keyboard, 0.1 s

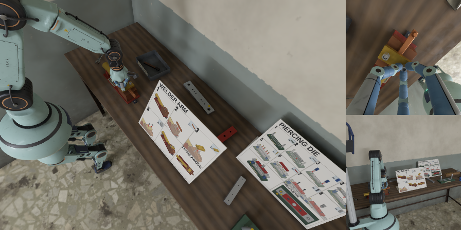R -228 825 623, -1 100 0, -69 0 -72, 8, tips 0 -11 147, 11 7 146, -10 6 146. Base. Camera 930, 5 88 48, 100 -6 0

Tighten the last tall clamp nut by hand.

> x1 thumb 0 -3 1 index 3 3 1 middle -4 3 1
